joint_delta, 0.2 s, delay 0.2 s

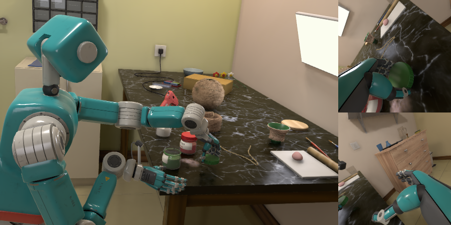R joints 26 9 -52 125 -52 -84 136, 389 -24 47, 89 42 -21, 42 -91 -1, 63, tips 10 -13 78, 14 75 79, 3 75 80, -8 76 77, -19 73 64. L joints 89 14 -62 57 34 -84 59, 531 104 35, 0 0 -100, -91 -41 0, 48, tips 10 -3 82, 14 -61 83, 2 -61 82, -9 -55 80, -19 -56 72. Torso joints 176. Camera 164 -834 476, 22 93 -29, 97 -20 9

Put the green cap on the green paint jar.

R499500500499500501501500t500500500i500501500m500500500r500500500 L587579457723580183801485t501473495i499517499m500510499r500504500
